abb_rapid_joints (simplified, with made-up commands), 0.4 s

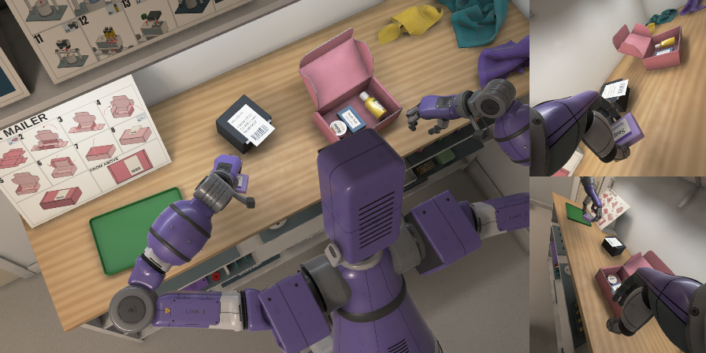R joints 126 112 -65 127 120 -78 -21, 320 -356 170, 0 0 -100, 76 65 0, 31, tips 15 24 124, 23 70 125, 6 70 125, -10 40 67. L joints 132 68 -82 135 83 -67 34, 433 147 121, 0 0 -100, -81 59 0, 42, tips 15 -18 124, 24 -75 125, 6 -75 125, -10 -41 57. Torso joints 326. Base. Camera -16 302 1367, 32 -18 -93, -46 -89 1
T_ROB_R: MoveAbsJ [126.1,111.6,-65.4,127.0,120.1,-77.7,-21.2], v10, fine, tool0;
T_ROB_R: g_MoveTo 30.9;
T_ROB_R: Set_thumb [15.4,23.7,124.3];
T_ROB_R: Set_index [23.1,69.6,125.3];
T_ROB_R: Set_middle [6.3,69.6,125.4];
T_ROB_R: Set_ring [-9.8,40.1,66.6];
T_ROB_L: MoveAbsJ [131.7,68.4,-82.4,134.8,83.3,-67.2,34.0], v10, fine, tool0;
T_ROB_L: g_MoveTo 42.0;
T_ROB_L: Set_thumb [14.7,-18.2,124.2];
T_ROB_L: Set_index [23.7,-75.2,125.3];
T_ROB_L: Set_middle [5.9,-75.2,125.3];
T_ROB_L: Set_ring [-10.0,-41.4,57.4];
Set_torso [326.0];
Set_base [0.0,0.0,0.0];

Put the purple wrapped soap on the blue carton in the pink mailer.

T_ROB_R: MoveAbsJ [126.0,111.8,-65.7,127.1,120.0,-77.4,-21.3], v10, fine, tool0;
T_ROB_R: g_MoveTo 31.0;
T_ROB_R: Set_thumb [15.3,23.7,124.3];
T_ROB_R: Set_middle [6.3,69.2,125.4];
T_ROB_R: Set_ring [-9.8,40.1,66.5];
T_ROB_L: MoveAbsJ [132.4,47.9,-82.3,126.7,83.2,-67.0,35.3], v300, fine, tool0;
T_ROB_L: g_MoveTo 27.0;
T_ROB_L: Set_thumb [17.6,-49.2,115.5];
T_ROB_L: Set_index [22.6,-59.4,121.7];
T_ROB_L: Set_middle [5.4,-59.8,120.8];
T_ROB_L: Set_ring [-10.0,-42.4,56.0];
Set_torso [327.8];
Set_base [0.0,-0.1,0.0];
